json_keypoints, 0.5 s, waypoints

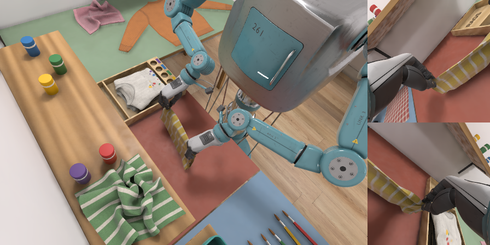R 370 -141 126, 15 -4 -99, 96 -21 16, 0, tips 14 35 125, 22 46 124, 8 49 125. L 418 75 125, 17 -3 -99, -96 21 -17, 0, tips 14 -35 126, 21 -48 125, 4 -47 125. Base. Camera 701 261 866, -39 -35 -85, -79 61 11
{"right": {"points": [351.6, -136.5, 244.4, 360.5, -139.2, 124.3, 379.8, -143.5, 127.5], "thumb": [13.9, 34.6, 124.7], "index": [21.6, 46.0, 124.2], "middle": [8.0, 48.6, 125.3]}, "left": {"points": [397.6, 78.9, 243.0, 407.9, 77.0, 123.0, 427.1, 72.8, 126.4], "thumb": [14.3, -35.5, 125.5], "index": [20.7, -47.8, 124.8], "middle": [4.2, -46.7, 124.9]}, "base": [0.0, 0.0, 0.000]}

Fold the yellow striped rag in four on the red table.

{"right": {"points": [370.1, -143.1, 251.2, 387.7, -147.7, 132.2, 406.7, -151.9, 136.8], "thumb": [18.1, 66.2, 110.8], "index": [18.0, 28.3, 114.5], "middle": [5.4, 38.9, 120.0]}, "left": {"points": [416.6, 71.2, 250.0, 435.4, 67.7, 131.1, 454.4, 63.5, 135.9], "thumb": [19.2, -69.6, 110.7], "index": [18.8, -28.7, 115.3], "middle": [5.3, -38.6, 120.3]}, "base": [0.0, -0.2, 0.000]}
